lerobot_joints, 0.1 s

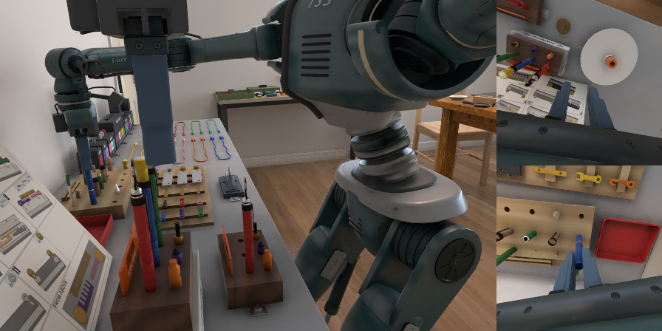R joints 85 35 -87 78 -94 90 -153, 547 -200 130, 0 -1 -100, -28 96 -1, 12. L joints 126 74 -107 111 -74 102 -142, 382 356 291, 1 -1 -100, 0 100 -1, 27. Torso joints 392. Base. Camera 378 633 354, -21 -93 -30, -97 24 -5
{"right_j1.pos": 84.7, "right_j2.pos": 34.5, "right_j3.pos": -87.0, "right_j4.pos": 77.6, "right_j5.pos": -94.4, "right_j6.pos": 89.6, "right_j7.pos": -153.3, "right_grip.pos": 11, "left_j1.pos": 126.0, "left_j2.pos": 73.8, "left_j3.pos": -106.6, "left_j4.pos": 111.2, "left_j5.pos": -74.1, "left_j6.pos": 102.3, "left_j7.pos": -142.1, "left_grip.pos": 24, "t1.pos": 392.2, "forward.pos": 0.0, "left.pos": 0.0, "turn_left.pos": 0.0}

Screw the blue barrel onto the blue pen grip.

{"right_j1.pos": 83.7, "right_j2.pos": 34.4, "right_j3.pos": -86.3, "right_j4.pos": 77.2, "right_j5.pos": -94.9, "right_j6.pos": 89.5, "right_j7.pos": -125.6, "right_grip.pos": 0, "left_j1.pos": 125.9, "left_j2.pos": 73.6, "left_j3.pos": -106.6, "left_j4.pos": 111.0, "left_j5.pos": -74.1, "left_j6.pos": 102.3, "left_j7.pos": -142.1, "left_grip.pos": 24, "t1.pos": 391.8, "forward.pos": 0.1, "left.pos": -0.1, "turn_left.pos": 0.0}
